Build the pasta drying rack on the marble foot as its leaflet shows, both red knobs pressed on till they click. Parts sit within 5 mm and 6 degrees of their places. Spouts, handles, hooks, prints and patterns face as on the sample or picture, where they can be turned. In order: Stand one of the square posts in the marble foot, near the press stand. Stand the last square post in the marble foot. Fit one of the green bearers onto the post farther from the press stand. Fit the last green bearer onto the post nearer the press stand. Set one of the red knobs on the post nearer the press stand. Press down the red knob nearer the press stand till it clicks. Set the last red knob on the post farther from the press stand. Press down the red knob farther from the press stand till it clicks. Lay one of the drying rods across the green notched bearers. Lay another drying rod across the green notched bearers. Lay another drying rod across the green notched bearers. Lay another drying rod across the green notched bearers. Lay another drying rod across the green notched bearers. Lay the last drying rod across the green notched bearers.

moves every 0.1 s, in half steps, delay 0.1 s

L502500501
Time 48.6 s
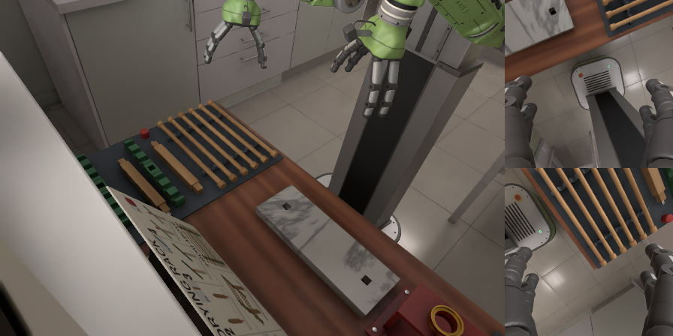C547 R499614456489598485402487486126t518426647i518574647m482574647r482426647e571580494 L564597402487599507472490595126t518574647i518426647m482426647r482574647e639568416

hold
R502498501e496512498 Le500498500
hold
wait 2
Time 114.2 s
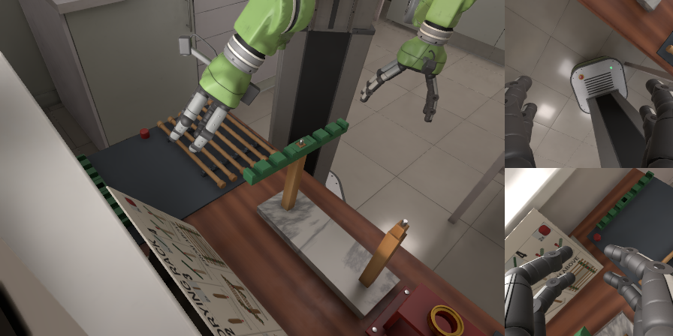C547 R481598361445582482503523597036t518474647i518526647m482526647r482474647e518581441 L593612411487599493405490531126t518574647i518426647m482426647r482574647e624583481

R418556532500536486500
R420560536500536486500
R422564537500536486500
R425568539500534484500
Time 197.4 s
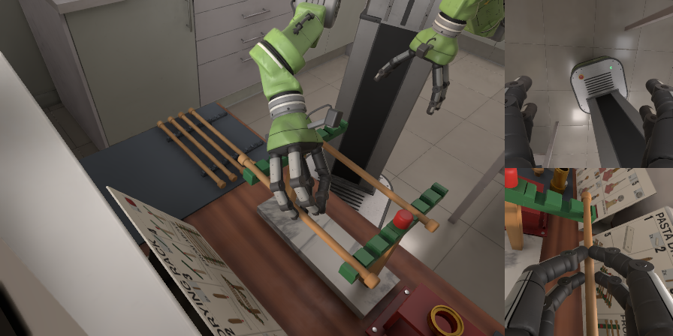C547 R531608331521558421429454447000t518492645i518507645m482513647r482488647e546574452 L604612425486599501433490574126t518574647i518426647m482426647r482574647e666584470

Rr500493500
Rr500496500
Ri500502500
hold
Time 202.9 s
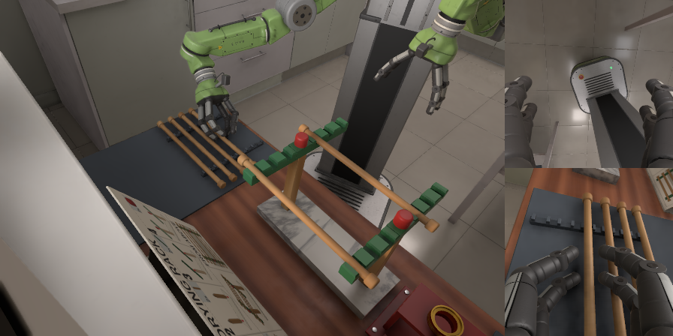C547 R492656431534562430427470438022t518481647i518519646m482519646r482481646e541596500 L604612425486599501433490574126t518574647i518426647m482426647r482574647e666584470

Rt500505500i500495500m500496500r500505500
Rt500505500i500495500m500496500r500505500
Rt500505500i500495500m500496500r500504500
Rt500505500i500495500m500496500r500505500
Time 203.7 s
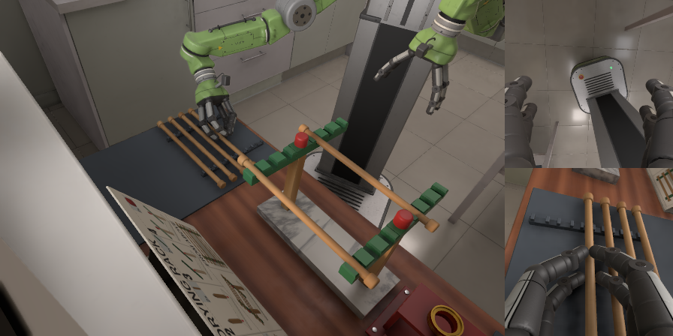C547 R492657431534562430427470438000t518494647i518508647m482515647r482488647e541596500 L604612425486599501433490574126t518574647i518426647m482426647r482574647e666584470

Rt500506496i500489494m500486495r500513495
Rt500510495i500485492m500482493r500518493
Rt500503498i500495497m500492497r500508497
Rt500501499i500498499m500495498r500505498
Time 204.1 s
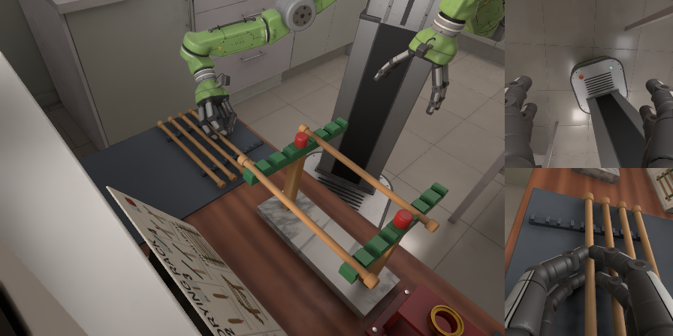C547 R492657431534562430427470438000t518495646i518506645m482513646r482489646e541596500 L604612425486599501433490574126t518574647i518426647m482426647r482574647e666584470

Rt500500499
R501490502i500498499
R503478500m500494498r500506498
R503456500
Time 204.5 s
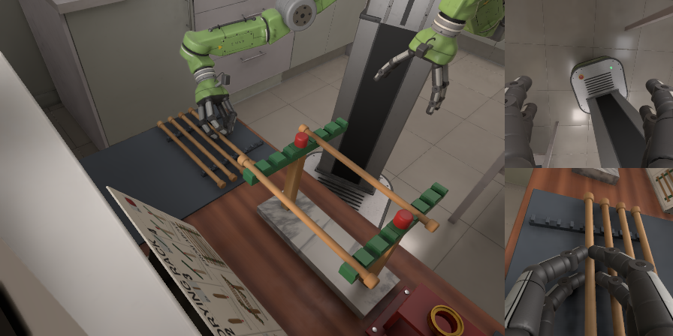C547 R492655431534562430427470438000t518493645i518507645m482513646r482489647e541596500 L604612425486599501433490574126t518574647i518426647m482426647r482574647e666584470

R504436499t500502500
R504414492500500503500i500497499e512484503
R508402484e512480499
R509396473497500502500t500502499e508478497
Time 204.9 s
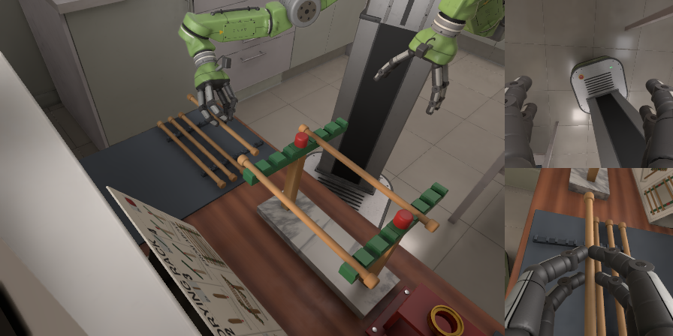C547 R492641430533563430427469439000t518493646i518507645m482513646r482488647e544594501 L604612425486599501433490574126t518574647i518426647m482426647r482574647e666584470

R511396466
R515400455497500502500
R519404447497500502500
R522408440497500502500
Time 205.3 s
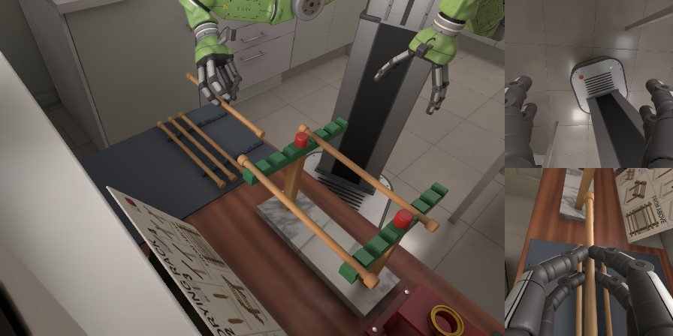C547 R495619421531563428428467439000t518493646i518507645m482513646r482488647e545588499 L604612425486599501433490574126t518574647i518426647m482426647r482574647e666584470

R525414435497500502500
R531420430497500502500
R536426426497500502500
R540432421495500504500
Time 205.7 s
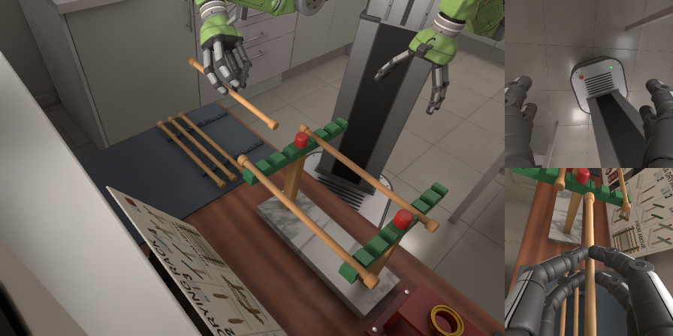C547 R500602407530562428428464440000t518493646i518507645m482513646r482488647e544583494 L604612425486599501433490574126t518574647i518426647m482426647r482574647e666584470

R545440419495502504500
R550446418
R555452418497500502500
R564462419495500504500
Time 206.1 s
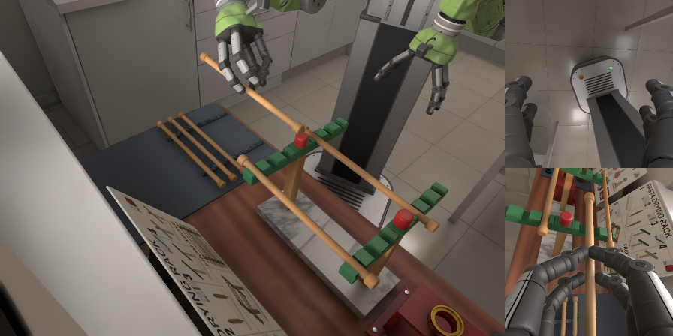C547 R510590389528561426429462441000t518493646i518507645m482513646r482488647e544579487 L604612425486599501433490574126t518574647i518426647m482426647r482574647e666584470

R570470420495502504500
R575478424
R581486429497502502500
R587498437497500505500
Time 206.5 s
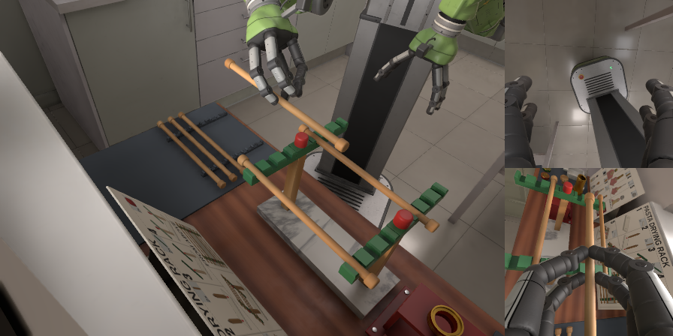C547 R525584372526560425429459442000t518493646i518507646m482513646r482488647e547577479 L604612425486599501433490574126t518574647i518426647m482426647r482574647e666584470

R594506444497500505500
R598516456495502504500
R602526468
R602536481497500502500
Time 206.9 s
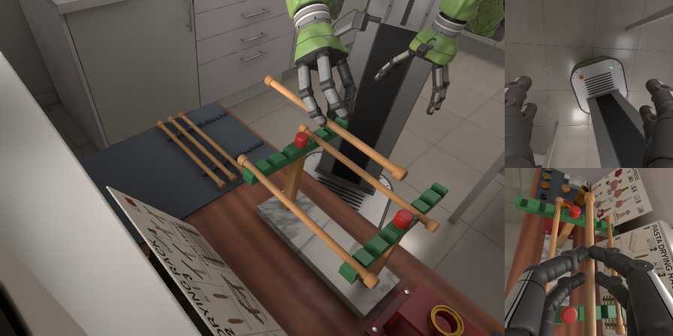C547 R545586360524559423430456444000t518493646i518507645m482513646r482488647e554578475 L604612425486599501433490574126t518574647i518426647m482426647r482574647e666584470

R599544493497500502500
R589550504497500502500
R570556511
R545552513
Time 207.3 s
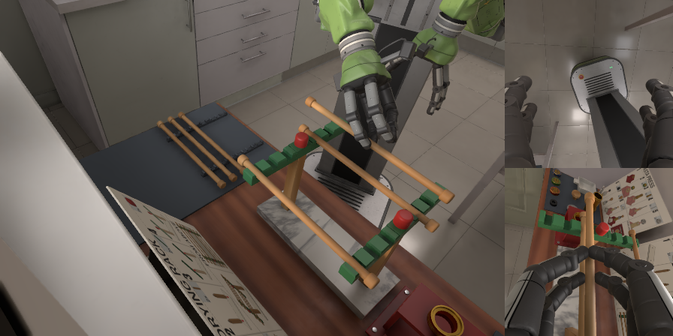C547 R565596359522559422431454445000t518493646i518507645m482513646r482488647e563584478 L605612425486599501433490574126t518574647i518426647m482426647r482574647e666584470

R521540507
R505526503
R500512503
hold
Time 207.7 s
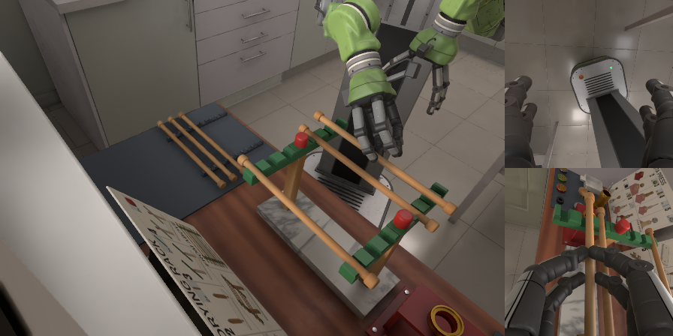C547 R569604360523559422431454445000t518493646i518507645m482513646r482488647e565587482 L604612425486599501433490574126t518574647i518426647m482426647r482574647e666584470

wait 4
R500498503
hold
hold
R498506504
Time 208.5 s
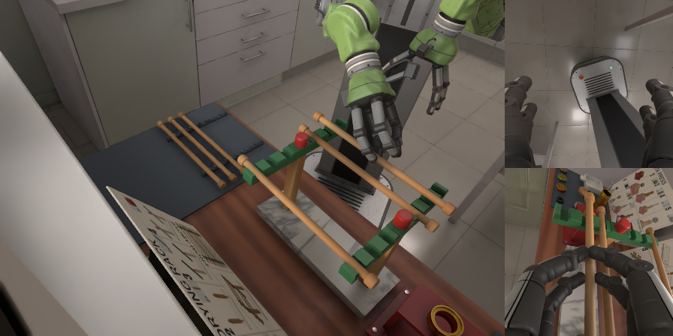C547 R569604360523559422431454445000t518493646i518507645m482513646r482488647e565588482 L604612425486599501433490574126t518574647i518426647m482426647r482574647e666584470

R498516504500498500500
R498520504
R500516503
hold
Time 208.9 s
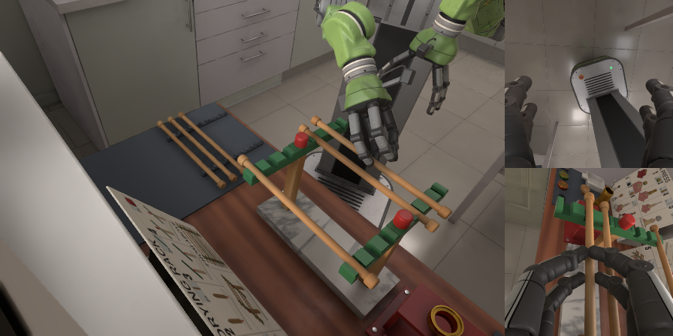C547 R568607360523559422431454444000t518493646i518507645m482513646r482488647e565588483 L605612425486599501433490574126t518574647i518426647m482426647r482574647e666584470

R501502502
hold
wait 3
Rt500499500i500501500m500497499r500503499
Rt500493501i500507501m500502500r500497500
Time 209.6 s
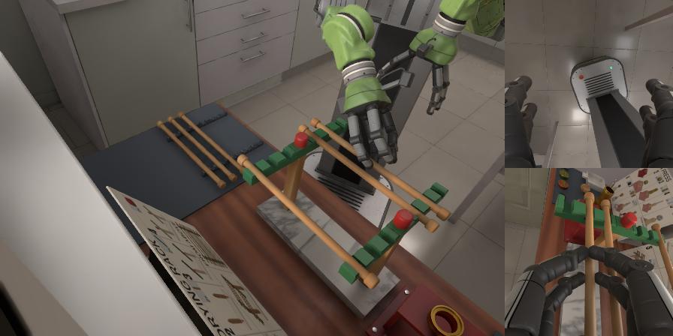C547 R568608360523559422431454444000t518493646i518507646m482513646r482488647e565589483 L605612425486599501433490574126t518574647i518426647m482426647r482574647e666584470

Rt500489501i500511501m500505500r500493500
Rt500490501i500510501m500505500r500493500
hold
Rt500498500i500503500r500498500
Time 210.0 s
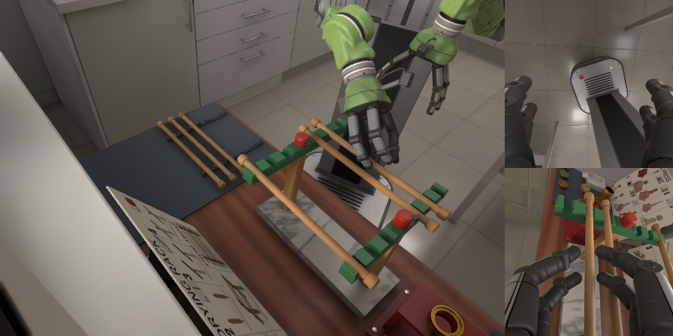C547 R568608360523559422431454444019t518482647i518517647m482518646r482482647e565589483 L605612425486599501433490574126t518574647i518426647m482426647r482574647e666584470

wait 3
R502496503
R505486506
R507472509
R501454517
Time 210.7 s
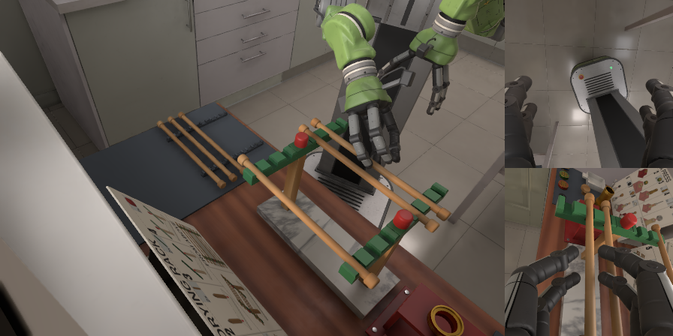C547 R569607360523559422431454444021t518481647i518518647m482519647r482481647e565589483 L604612425486599501433490574126t518574647i518426647m482426647r482574647e666584470

R486440524
R455438530502500499500
R427444537
R410454540503500498500e475488504
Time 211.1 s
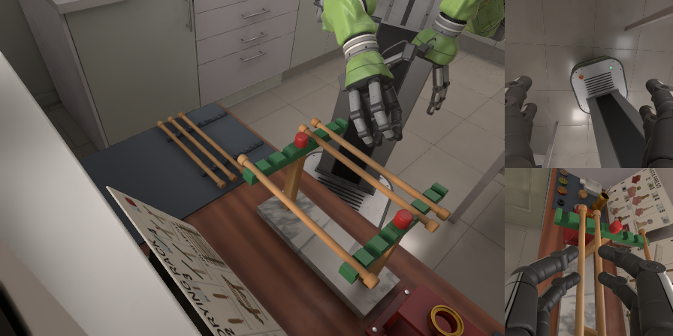C547 R565596365523559423431454444021t518481647i518518647m482519647r482481647e564586484 L605612425486599501433490574126t518574647i518426647m482426647r482574647e666584470

R403464545503500498500e470492503
R401474549502498496500
R404482552502498496500
R406490556503500498500
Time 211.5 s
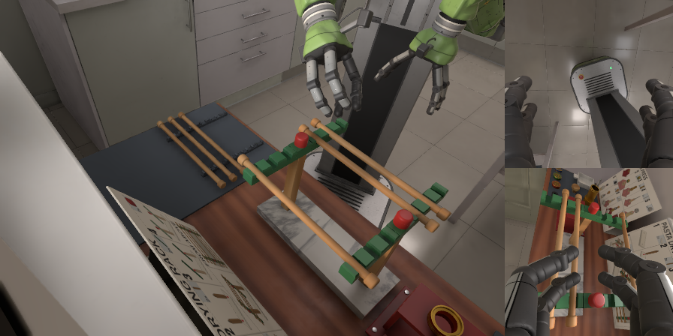C547 R545588374525559424430456443021t518481647i518518647m482519647r482481647e558583486 L604612425486599501433490574126t518574647i518426647m482426647r482574647e666584470

R407496560503500498500
R410504563503500498500
R413512563503500498500
R417520565503500498500
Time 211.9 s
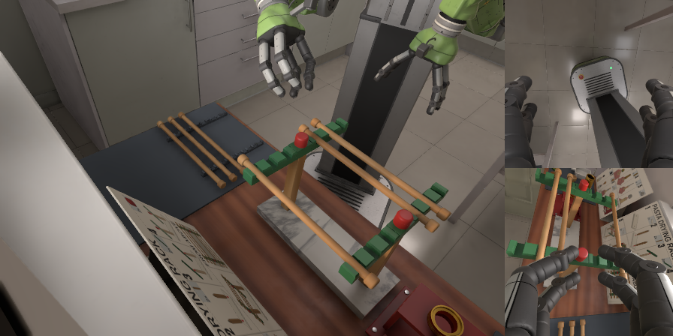C547 R525587386527560425430459442021t518481647i518518647m482519647r482481647e552581489 L604612425486599501433490574126t518574647i518426647m482426647r482574647e666584470

R421528567503498498500
R423536568503498498500
R428544567503500498500
R433554567505500496500
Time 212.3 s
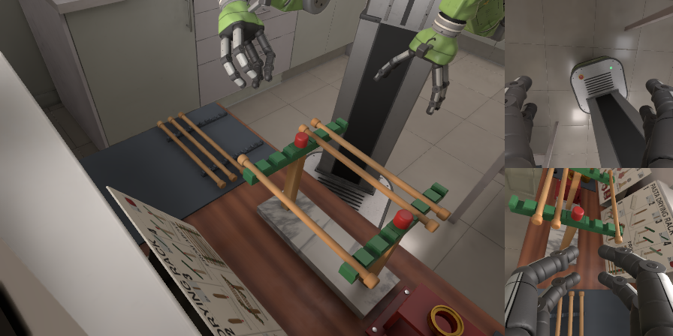C547 R508593400529561426429462441021t518481647i518519647m482519647r482481647e546581492 L604612425486599501433490574126t518574647i518426647m482426647r482574647e666584470

R439562565
R446572560503500498500
R454578554502500496500
R463586550503500498500
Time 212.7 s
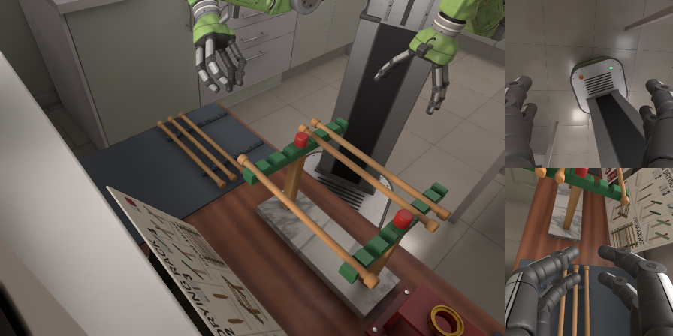C547 R494607414531561427428465440021t518481647i518519647m482519647r482481647e541583495 L604612425486599501433490574126t518574647i518426647m482426647r482574647e666584470

R469592545503500498500
R477598536503500498500
R483600526
R489592519503500500500
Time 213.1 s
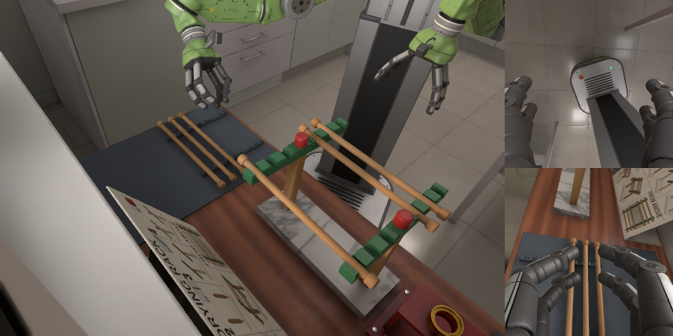C547 R487626423534561429428468439021t518481647i518519647m482519647r482481647e537587497 L604612425486599501433490574126t518574647i518426647m482426647r482574647e666584470

R496578511
R499558506
R502540503
R503516500
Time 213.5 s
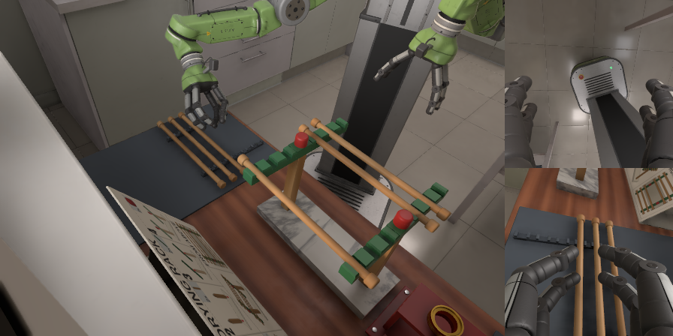C547 R485644426534562429428469438021t518481647i518519647m482519647r482481647e535592497 L604612425486599501433490574126t518574647i518426647m482426647r482574647e666584470

R503504500
hold
hold
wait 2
R503498500
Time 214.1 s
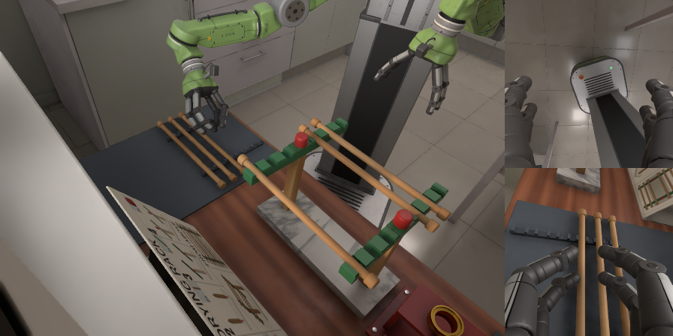C547 R485646426534562429428469438021t518481647i518519647m482519647r482481647e535592497 L604612425486599501433490574126t518574647i518426647m482426647r482574647e666584470

hold
hold
R503498500
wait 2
R503510500
R503522500
R503532500502500499500
